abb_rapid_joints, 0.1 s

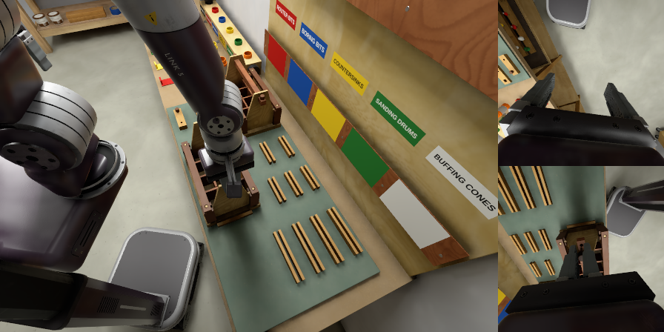R joints 77 4 34 124 0 19 -108, 116 -437 220, 0 0 -100, -51 86 0, 13. L joints -3 8 16 117 0 39 3, 375 173 301, 0 0 -100, 0 100 0, 94. Torso joints 823. Base. Camera -134 -513 679, 55 7 -83, 13 -99 0
T_ROB_R: MoveAbsJ [77.3,3.7,34.2,123.6,-0.3,18.6,-107.6], vmax, fine, tool0;
T_ROB_R: g_MoveTo 13.1;
T_ROB_L: MoveAbsJ [-2.7,8.1,16.1,117.2,0.0,38.6,2.7], vmax, fine, tool0;
T_ROB_L: g_MoveTo 94.0;
Set_torso [823.3];
Set_base [0.0,0.0,0.0];

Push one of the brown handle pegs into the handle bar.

T_ROB_R: MoveAbsJ [77.4,4.7,35.1,123.1,-0.3,17.0,-107.7], vmax, fine, tool0;
T_ROB_R: g_MoveTo 6.3;
Set_base [0.1,0.0,0.0];
